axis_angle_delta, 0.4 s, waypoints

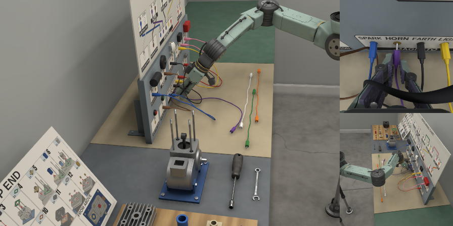R 857 109 44, 60 0 -80, 0 -100 0, 12. Base. Camera 513 1501 812, 24 -82 -52, -97 -23 -8

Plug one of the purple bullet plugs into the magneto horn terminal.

position: -0.1 -0.1 1.6; rotation: 0.02 -0.99 0.12 7.2; gripper: 0.0
base: 0.0 0.0 0.0
